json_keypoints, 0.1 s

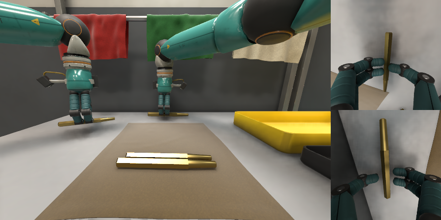R 671 4 14, 13 0 -99, -99 4 -13, 27, tips 0 -23 129, 12 22 131, -12 22 131. L 519 230 24, 0 0 -100, 91 41 0, 7, tips 0 14 130, 12 -11 130, -12 -11 131. Base. Head 0 13. Camera 193 0 134, 98 0 -22, 0 -100 0
{"right": {"points": [655.2, 3.1, 133.4, 694.5, 2.6, 17.5, 647.7, 4.7, 11.3], "thumb": [0.0, -22.7, 129.1], "index": [11.5, 21.6, 130.5], "middle": [-11.5, 21.8, 130.7]}, "left": {"points": [518.6, 229.6, 144.2, 531.2, 235.2, 24.2, 506.4, 223.8, 24.1], "thumb": [0.0, 13.8, 129.6], "index": [11.5, -10.6, 130.4], "middle": [-11.5, -10.5, 130.7]}, "base": [0.0, 0.0, 0.000], "head": [0.001, 0.219]}

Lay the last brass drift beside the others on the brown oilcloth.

{"right": {"points": [655.9, 3.6, 121.4, 695.1, 2.6, 5.5, 648.0, 4.9, -0.6], "thumb": [0.0, -22.9, 129.1], "index": [11.5, 21.6, 130.4], "middle": [-11.5, 21.9, 130.6]}, "left": {"points": [518.5, 229.2, 144.8, 527.9, 233.2, 24.8, 509.7, 224.9, 24.8], "thumb": [0.0, 9.9, 127.4], "index": [11.5, -6.8, 128.4], "middle": [-11.5, -7.9, 129.1]}, "head": [0.001, 0.221]}
